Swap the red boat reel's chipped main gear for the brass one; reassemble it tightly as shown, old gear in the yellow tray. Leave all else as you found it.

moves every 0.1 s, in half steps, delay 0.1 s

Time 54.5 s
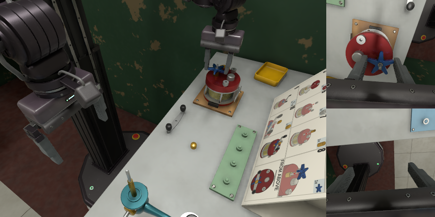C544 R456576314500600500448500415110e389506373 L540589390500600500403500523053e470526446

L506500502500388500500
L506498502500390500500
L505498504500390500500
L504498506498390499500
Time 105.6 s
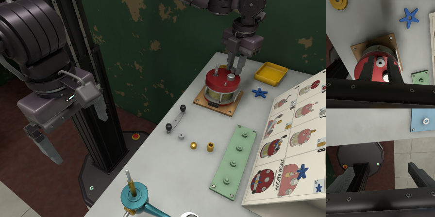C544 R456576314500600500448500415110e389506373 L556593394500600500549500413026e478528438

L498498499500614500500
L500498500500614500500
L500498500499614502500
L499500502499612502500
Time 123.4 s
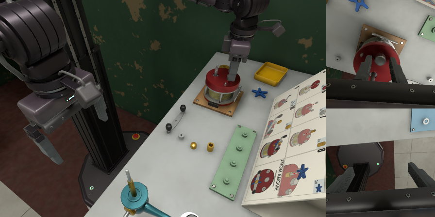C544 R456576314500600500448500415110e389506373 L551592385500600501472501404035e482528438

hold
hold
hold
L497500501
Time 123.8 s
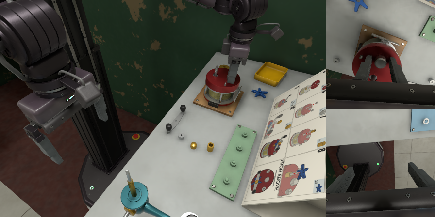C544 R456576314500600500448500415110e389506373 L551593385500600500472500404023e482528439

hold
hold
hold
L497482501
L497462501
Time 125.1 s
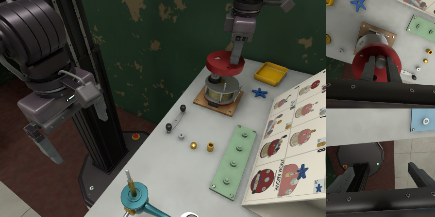C544 R456576314500600500448500415110e389506372 L548575379500600500472500404022e477528430

L456542425
L459552430
L464564439
L473574450
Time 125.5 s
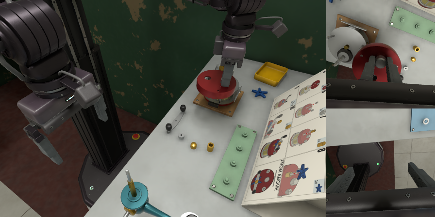C544 R456576314500600500448500415110e389506373 L538585361500600501472501404022e488529432

L480582467
L488584481
L494570492
L499552497
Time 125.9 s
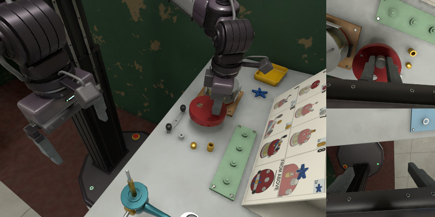C544 R456576314500600500448500415110e389506373 L535601354500600501472501404022e494528432

L497536501
L497522501
L500512500
L499508502500500500514
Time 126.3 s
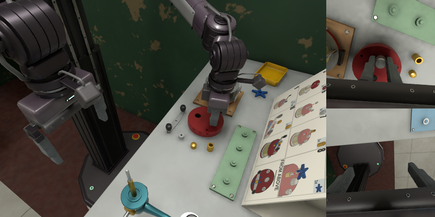C544 R456576314500600500448500415110e389506373 L534611354500600500472500404022e497528430

hold
hold
hold
hold
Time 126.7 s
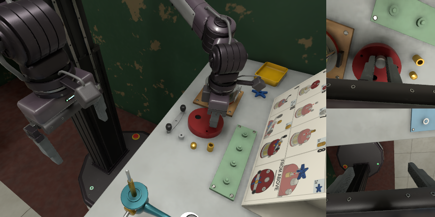C544 R456576314500600500448500415110e389506373 L534611354500600500472500404022e498528430

hold
hold
hold
L500486500
L500472500
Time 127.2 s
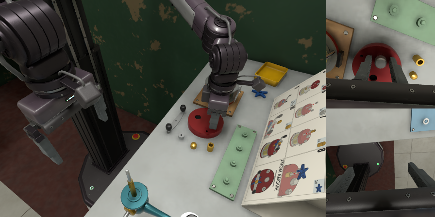C544 R456576314500600500448500415110e389506373 L534612354500600500472500404036e497528430

L497464501
L498460506500500500503
L502454520500498500500
L506452536500494500500
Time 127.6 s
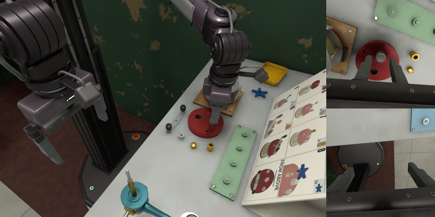C544 R456576314500600500448500415110e389506373 L534604354500600500472500404036e495528432

L508444556500490500500
L510438569500488500500
L511440576500488500500
L511444578502488501500
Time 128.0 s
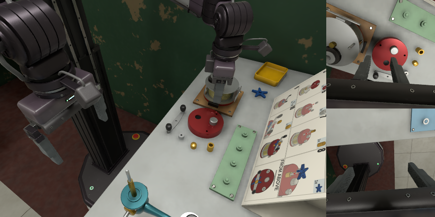C544 R456576314500600500448500415110e389506373 L537590367500600499480499402039e481528439

L511448582502488501500
L513458583500486500500
L510484574500486500500
L507514558502488501500
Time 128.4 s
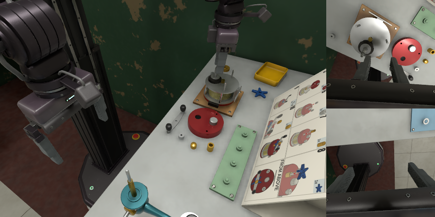C544 R456576314500600500448500415110e389506373 L539581383500600499489499401039e471527440

L506538532502488501500
L503550510500488500500
L500550500501488498500
L499546502501488498500
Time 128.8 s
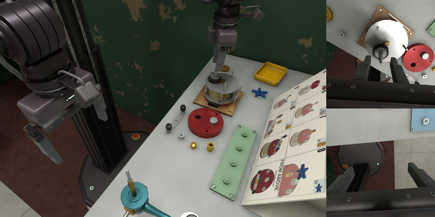C544 R456576314500600500448500415110e389506373 L541588391500600500498499400039e469526444

L497536501500490500500
L497526501500492500500
L498516499
L498508499
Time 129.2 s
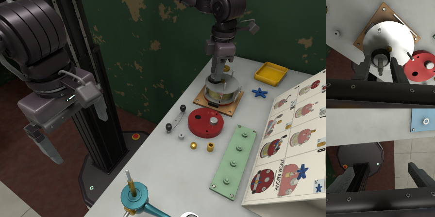C544 R456576314500600500448500415110e389506373 L541596391500600500506500400039e473526447

hold
L497500501
L497500501500500500461
hold
hold
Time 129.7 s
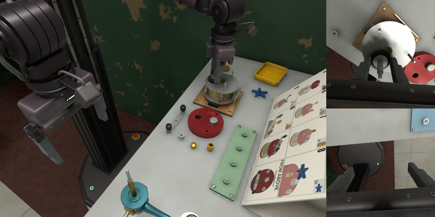C544 R456576314500600500448500415110e389506372 L541597391500600500506500400039e473526448

hold
hold
hold
hold
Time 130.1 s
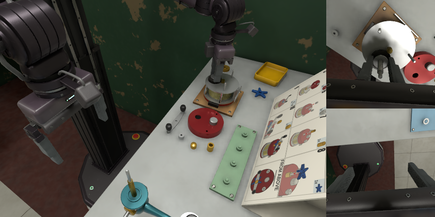C544 R456576314500600500448500415110e389506372 L541597391500600500506500400029e473526447

hold
L499484502
L499468502
L498456499
L498450499
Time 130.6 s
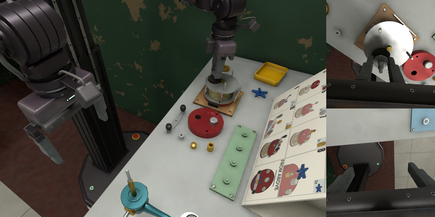C544 R456576314500600500448500415110e389506372 L541591391500600500506500400029e471526446

L497448501
L499452497e488502473
L507466473500508500500
L519484447500516500500
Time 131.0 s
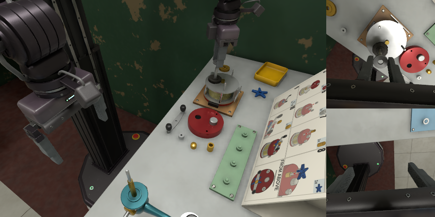C544 R456576314500600500448500415110e389506372 L541582390500600500506500400029e468526442

L524506426500524500500
L527524416500528500500
L527532412500530500500
L527532412498530499500
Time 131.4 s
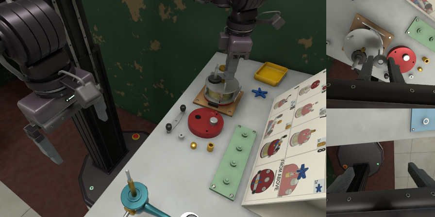C544 R456576314500600500448500415110e389506373 L546585373500600501486501401029e481528435

L526534414498530499500
L526534416498530499500
L524534421498530499500
L520532431497530501500
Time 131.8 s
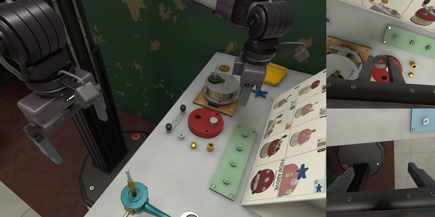C544 R456576314500600500448500415110e389506373 L553594352500600501461501408029e502527422

L514526450498524499500
L506518470498518499500
L501508490498510499500
L500500500498504499500
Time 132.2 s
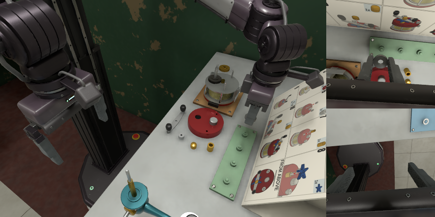C544 R456576314500600500448500415110e389506373 L556598344500600500449500414029e508524417

L499498502
hold
hold
hold
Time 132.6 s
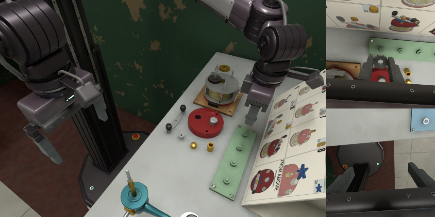C544 R456576314500600500448500415110e389506373 L556598344500600500448500415029e509524417

L498524499
L498548499
L500554500
L500550500
